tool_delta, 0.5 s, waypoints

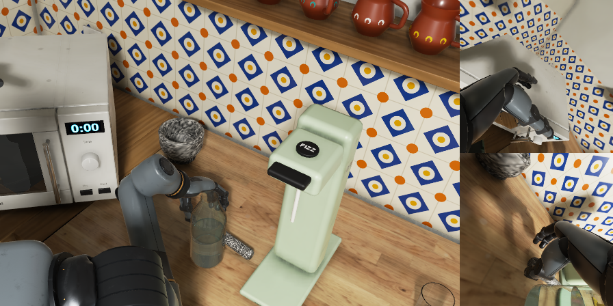R -10 882 821, 27 95 -13, 64 -7 76, 56, tips 17 10 124, 27 83 125, 6 83 125, -16 83 121. L -449 526 832, 78 40 49, 61 -26 -75, 96, tips 17 13 122, 29 -106 124, 6 -107 125, -18 -107 121. Camera 1831, 4 64 77, 100 -6 0

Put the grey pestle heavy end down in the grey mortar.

R505498518t500500500i500500500m500500500r500500500 L500500500
